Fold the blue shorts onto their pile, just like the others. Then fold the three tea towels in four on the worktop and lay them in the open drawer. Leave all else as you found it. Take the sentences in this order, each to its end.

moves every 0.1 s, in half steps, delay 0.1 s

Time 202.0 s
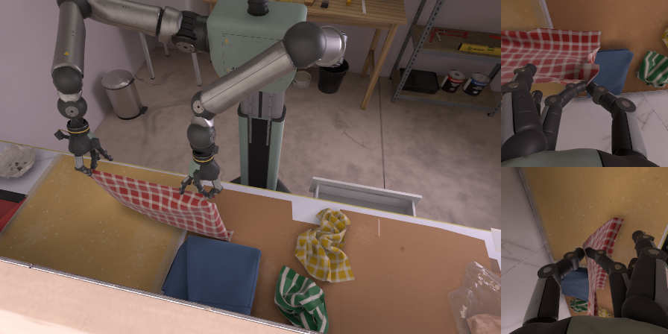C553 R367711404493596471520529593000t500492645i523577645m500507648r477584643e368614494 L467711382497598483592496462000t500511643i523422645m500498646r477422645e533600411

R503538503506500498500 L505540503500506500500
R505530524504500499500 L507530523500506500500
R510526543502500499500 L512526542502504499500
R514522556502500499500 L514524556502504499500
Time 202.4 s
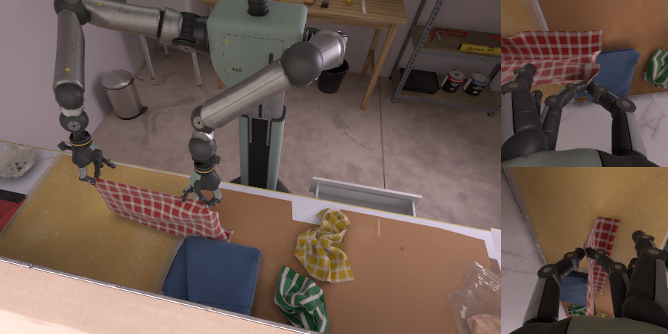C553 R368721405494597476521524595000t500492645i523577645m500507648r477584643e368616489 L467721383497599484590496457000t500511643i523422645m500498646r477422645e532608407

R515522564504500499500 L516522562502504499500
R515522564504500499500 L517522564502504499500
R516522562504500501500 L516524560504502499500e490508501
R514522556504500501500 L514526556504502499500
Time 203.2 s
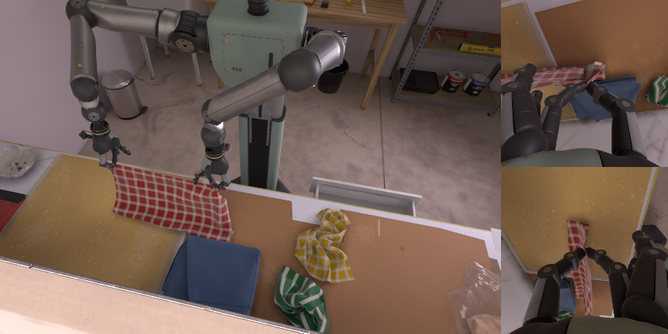C553 R373733429496598480521520596000t500492645i523577645m500507648r477584643e364630510 L473733408498599488589497454000t500511643i523422645m500498646r477422645e531613405

R514524554 L515528550504500499500
R513526552 L515528550
R512528549502500499500 L514528546504500499500
R511528545504500499500 L510528543e491538492
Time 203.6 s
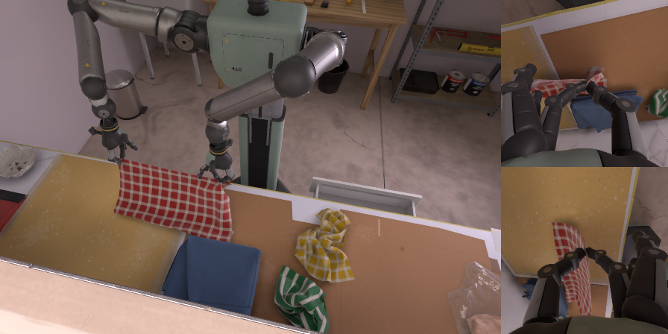C553 R375738439495598482521518596000t500492645i523577645m500507648r477584643e365625512 L475738417498600490589497454000t500511643i523422645m500498646r477422645e529616405

R509528539504500499500 L509530539e496550487
R510526533 L510528533e502554485
R508524529502500499500 L510526528e499546490
R507520523504500499500 L509522524e496536495
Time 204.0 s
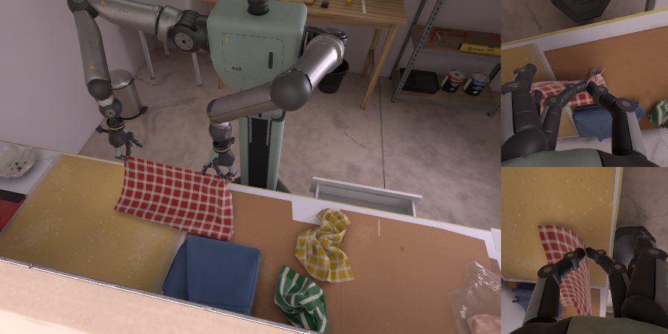C553 R377745447496599484521516596000t500492645i523577645m500507648r477584643e366623512 L476745425499600492589497454000t500511643i523422645m500498646r477422645e528626403

R506518521 L506520521e495530497
R505516517 L505516517e499530496
R504512513 L506512513e503526495
R505506509 L505508509e501522498
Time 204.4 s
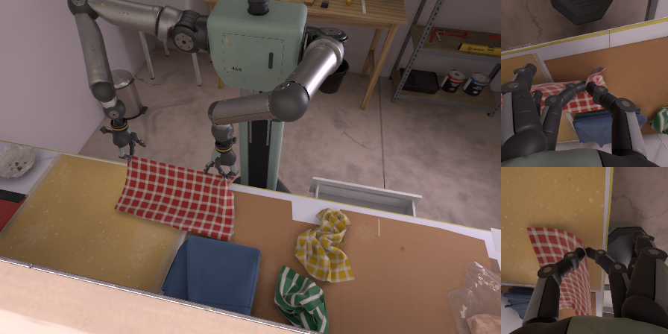C553 R378750452497599486521514597000t500492645i523577645m500507648r477584643e365625512 L477750430499600492589497454000t500511643i523422645m500498646r477422645e527635402

Le498510501
hold
hold
hold
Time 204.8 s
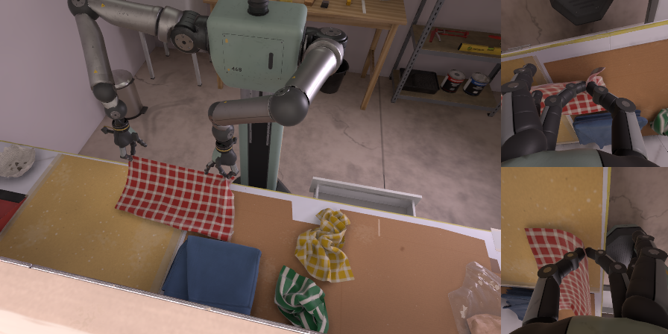C553 R378751452497599486521514597000t500492645i523577645m500507648r477584643e365625512 L478751430499600492589497454000t500511643i523422645m500498646r477422645e528636401

hold
hold
L502498499
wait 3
R502494501 L502494501498502501500
R502490501 L502490501498506501500
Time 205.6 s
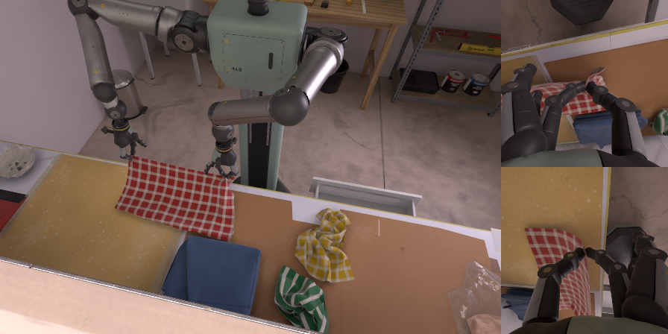C553 R378751452497599486521514597000t500492645i523577645m500507648r477584643e365625512 L478751430499600492589497454000t500511643i523422645m500498646r477422645e528636401

R502484501498500501500 L502486501498508501500
R502482501 L502482499498510499500
R500478500496500501500 L501478498498512499500
R499472498 L501474498498514499500
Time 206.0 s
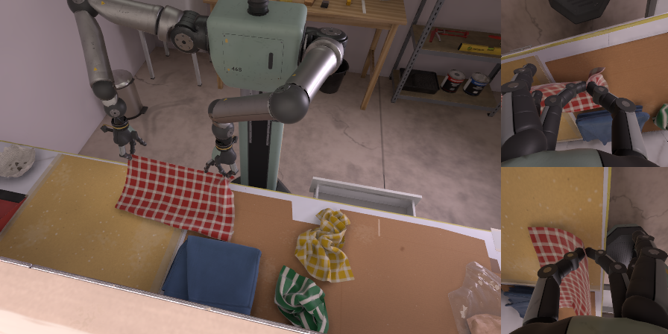C553 R378748452497599485521515597000t500492645i523577645m500507648r477584643e366620512 L477747430498599490586496448000t500511643i523422645m500498646r477422645e527632402

R501468498496500501500 L502470499497516497500
R501466498494500502500 L501466498495516497500
R501464498494500502500 L501464498496518499500
R501462498494500502500 L503462497496520499500
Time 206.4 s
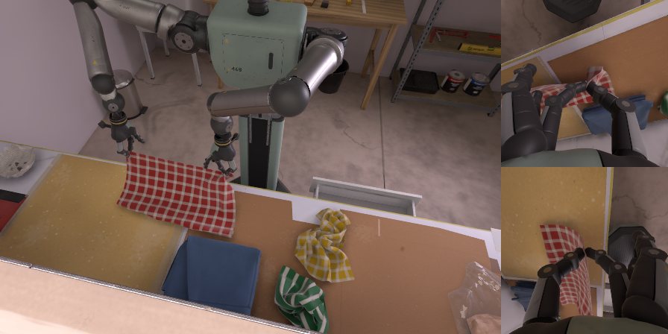C553 R378742451496598482521518596000t500492645i523577645m500507648r477584643e368615513 L477742429499599488580494440000t500511643i523422645m500498646r477422645e527628403

R501460498494500502500 L503460497495520497500
R503460497494500502500 L501460496495522497500
R501462498494500502500 L501462496495520497500e501462510
R501462498494500500500 L501462498495520497500
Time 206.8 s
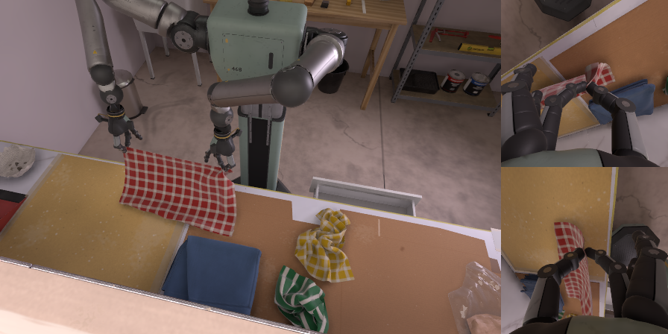C553 R378734450494597478521523595000t500492645i523577645m500507648r477584643e372606515 L477733428498599485569490428000t500511643i523422645m500498646r477422645e528621404

R499460496494500500500 L501462498495520497500
R501462498494500502500 L501462498495520497500
R501460498494500502500 L501460498496520499500
R501460498494498502500 L503462497496520499500
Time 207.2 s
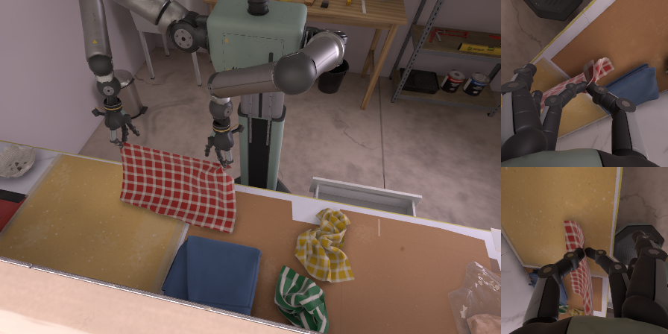C553 R377726449494596474521527594000t500492645i523577645m500507648r477584643e376599518 L477725427497598481557486419000t500511643i523422645m500498646r477422645e529613406

R501462498494498502500 L503462497495520497500
R501462498494500502500 L501462498494520495500
R501462498494500502500 L499462498494520495500
R501462498494500502500 L501462498494520495500
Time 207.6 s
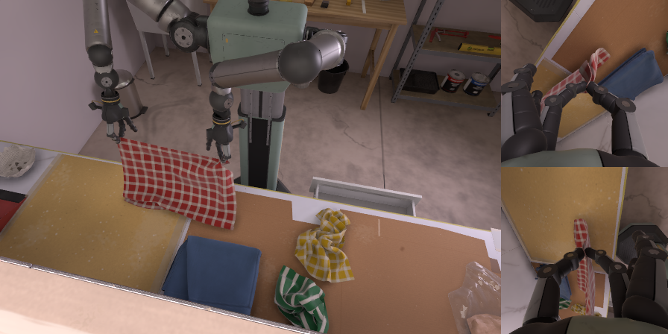C553 R377717448493595470520531593000t500492645i523577645m500507648r477584643e381594522 L476717426496598479544482412000t500511643i523422645m500498646r477422645e532607408

R501460498494500502500 L502462499493520496500e503466518
R501460498494500502500 L504462499493518496500e502464520
R501460498494500502500 L501462498493520496500
R501462498496500499500e516492525 L501462498493520496500
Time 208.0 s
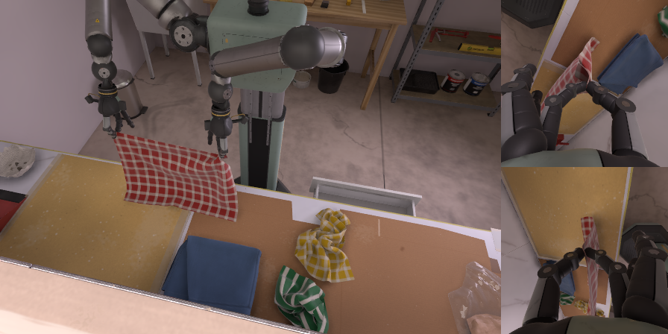C553 R377709447492594466520535591000t500492645i523577645m500507648r477584643e386589527 L476709425496597474530477407000t500511643i523422645m500498646r477422645e533599411

R501462498494500500500e512504534 L503462497492520494500
R501462498494500502500e512504534 L501462498492518494500
R501460498494500502500e510508533 L502462499494518495500
R502462499496500501500e504516536 L502462499494520495500
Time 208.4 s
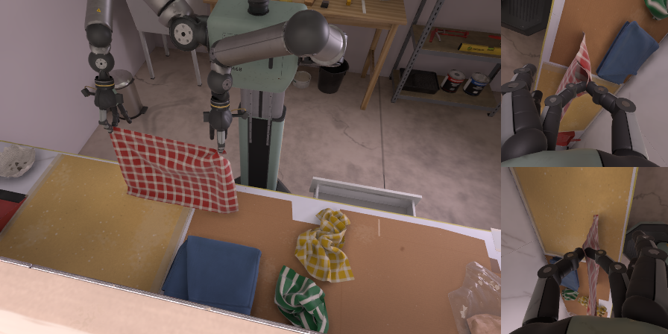C553 R377700446491592461519540590000t500492645i523577645m500507648r477584643e390588536 L476700424495595469513470405000t500511643i523422645m500498646r477422645e535592416

R503464497496500501500e500522535 L501464498493518496500
R503466497494500502500e499524532 L503466497493516496500
R501468498e500520527 L502468499495516497500
R502472499496500501500e500516521 L502474501495514497500
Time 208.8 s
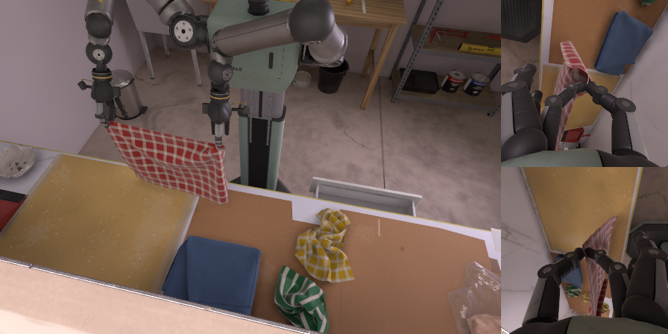C553 R377693445490590458519543588000t500492645i523577645m500507648r477584643e391592542 L476693423494594466501466406000t500511643i523422645m500498646r477422645e537588418

R502476499e501514516 L504478499495512497500
R502480499498500501500e497514511 L504480499497510497500
R502484499498500501500 L502484499498508499500
R502488499 L502488501498504499500
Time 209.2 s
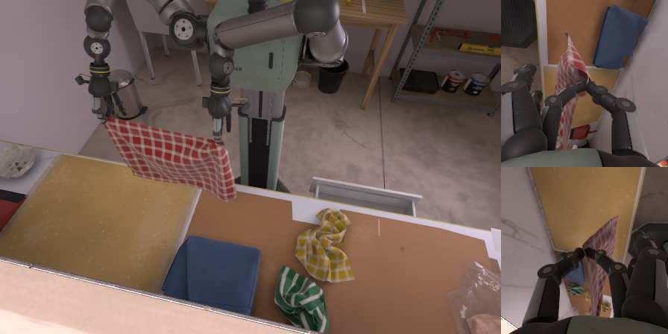C553 R377688445490589456519545587000t500492645i523577645m500507648r477584643e391595546 L476688423493593464490463408000t500511643i523422645m500498646r477422645e539584420

R502492501
L502498501500502500500
hold
hold
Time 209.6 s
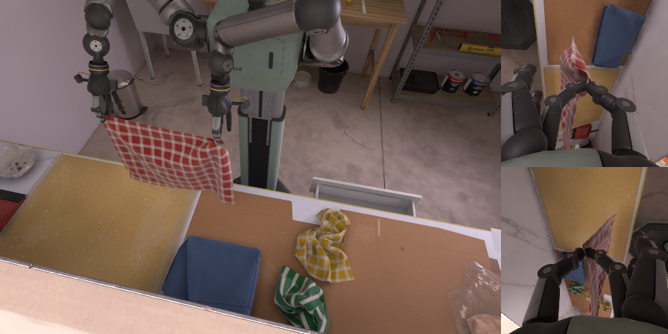C553 R376687444490589456519545587000t500492645i523577645m500507648r477584643e391595546 L476687422492593463488463408000t500511643i523422645m500498646r477422645e540584421

hold
hold
hold
hold
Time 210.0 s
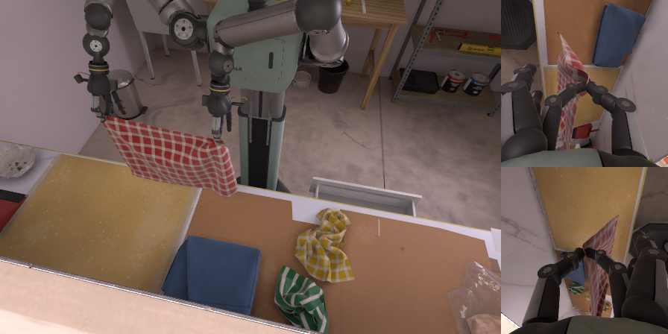C553 R376687444490589456519545587000t500492645i523577645m500507648r477584643e391595546 L476687422492593463488463408000t500511643i523422645m500498646r477422645e540584421

hold
hold
hold
hold
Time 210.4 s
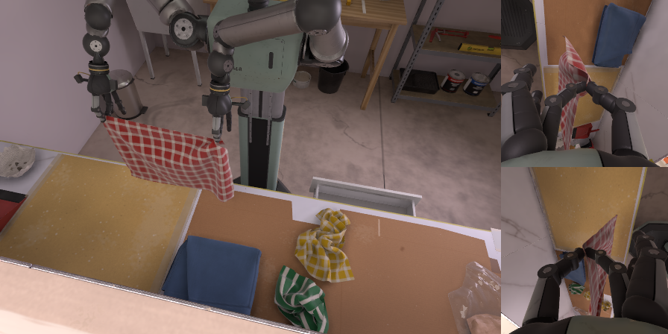C553 R376687444490589456519545587000t500492645i523577645m500507648r477584643e391595546 L476687422492593463488463408000t500511643i523422645m500498646r477422645e540584421

hold
hold
hold
hold
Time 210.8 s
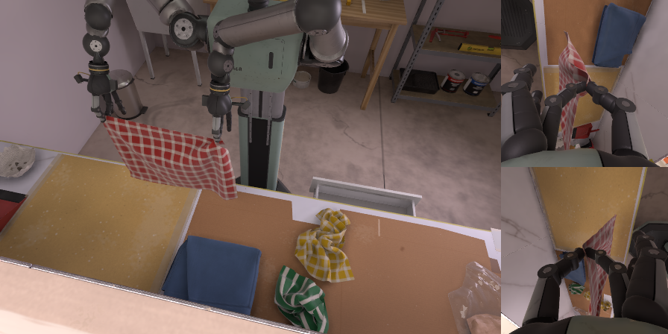C553 R376687444490589456519545587000t500492645i523577645m500507648r477584643e391595546 L476687422492593463488463408000t500511643i523422645m500498646r477422645e540584421

hold
hold
hold
hold
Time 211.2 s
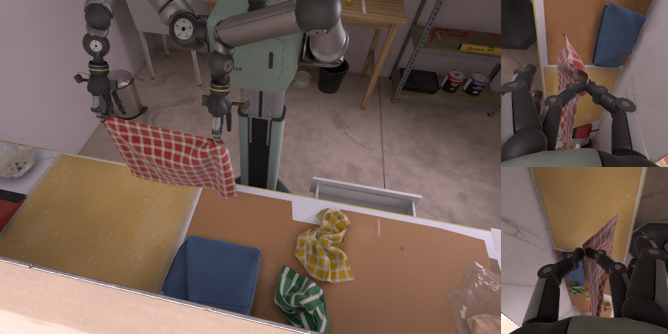C553 R376687444490589456519545587000t500492645i523577645m500507648r477584643e391595546 L476687422492593463488463408000t500511643i523422645m500498646r477422645e540584421

hold
hold
hold
hold
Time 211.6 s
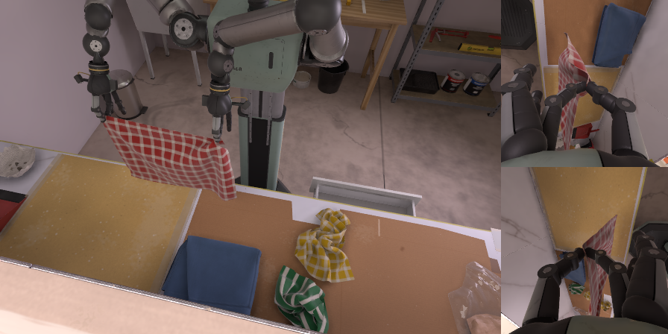C553 R376687444490589456519545587000t500492645i523577645m500507648r477584643e391595546 L476687422492593463488463408000t500511643i523422645m500498646r477422645e540584421

hold
hold
hold
hold
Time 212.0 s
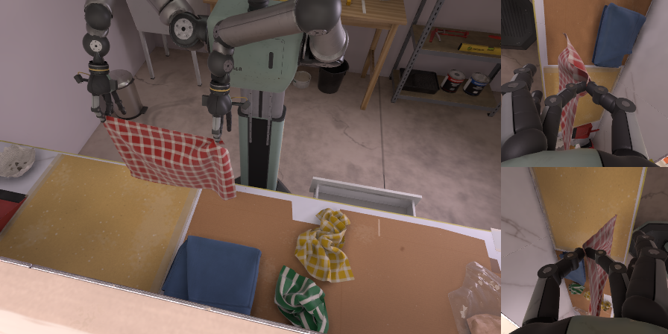C553 R376687444490589456519545587000t500492645i523577645m500507648r477584643e391595546 L476687422492593463488463408000t500511643i523422645m500498646r477422645e540584421

hold
hold
hold
R502504501 L504504501
R502512499 L504512499500504500500
